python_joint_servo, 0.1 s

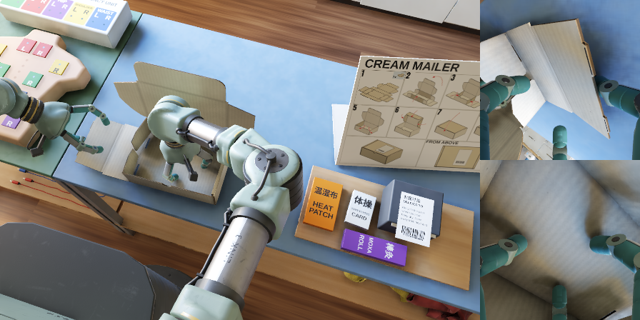R joints 75 14 -105 82 101 -83 -5, 497 -34 16, 1 0 -100, -20 98 0, 74, tips 0 -48 146, 39 21 145, -37 21 145. L joints 42 53 -61 93 114 -60 -41, 486 207 47, 15 -66 -74, -17 72 -68, 73, tips 0 45 146, 39 -22 147, -39 -22 147. Torso joints 348. Base. Camera 166 -278 921, 39 11 -92, 29 -96 1
right.servo_j([1.311, 0.236, -1.826, 1.430, 1.764, -1.457, -0.082])
right.gripper.move(0.074)
right.move_thumb(0.000, -0.048, 0.146)
right.move_index(0.039, 0.021, 0.145)
right.move_middle(-0.037, 0.021, 0.145)
left.servo_j([0.739, 0.930, -1.071, 1.617, 1.996, -1.052, -0.723])
left.gripper.move(0.073)
left.move_thumb(0.000, 0.045, 0.146)
left.move_index(0.039, -0.022, 0.147)
left.move_middle(-0.039, -0.022, 0.147)
torso.move(0.348)
base.move(0.000, 0.000, 0.000)

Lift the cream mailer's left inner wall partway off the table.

right.servo_j([1.282, 0.233, -1.829, 1.404, 1.747, -1.438, -0.106])
right.gripper.move(0.082)
right.move_thumb(0.000, -0.049, 0.147)
right.move_index(0.042, 0.024, 0.147)
right.move_middle(-0.042, 0.024, 0.147)
left.servo_j([0.669, 0.928, -0.972, 1.608, 2.179, -1.023, -0.905])
left.move_thumb(0.000, 0.044, 0.146)
left.move_index(0.039, -0.022, 0.146)
base.move(0.000, 0.000, -0.001)
